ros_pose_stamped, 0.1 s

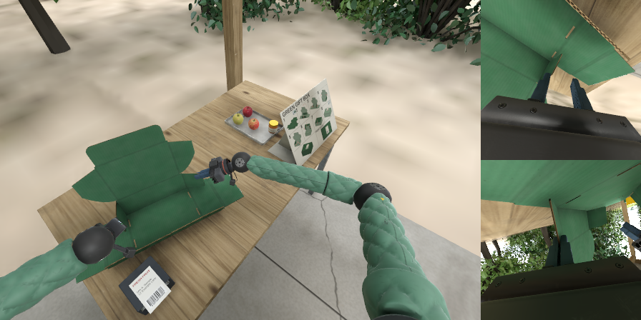R 845 -226 81, 47 81 -35, -85 53 8, 2. L 749 133 134, 60 -2 -80, -25 95 -21, 40. Base. Camera 244 -53 843, 56 -37 -74, -56 -83 -1
right_pose: {position: {x: 0.8447, y: -0.2256, z: 0.0812}, orientation: {x: -0.377, y: 0.729, z: 0.307, w: 0.482}}
right_gripper: {position: 0.0022}
left_pose: {position: {x: 0.7488, y: 0.1326, z: 0.1343}, orientation: {x: -0.155, y: 0.936, z: -0.060, w: 0.310}}
left_gripper: {position: 0.0402}
base: {forward: 0.0000, left: 0.0000, turn_left: 0.000}

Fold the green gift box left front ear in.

right_pose: {position: {x: 0.8452, y: -0.2257, z: 0.0794}, orientation: {x: -0.379, y: 0.729, z: 0.304, w: 0.483}}
right_gripper: {position: 0.0000}
left_pose: {position: {x: 0.7208, y: 0.1494, z: 0.1314}, orientation: {x: -0.333, y: 0.901, z: -0.087, w: 0.263}}
base: {forward: 0.0000, left: 0.0000, turn_left: 0.001}
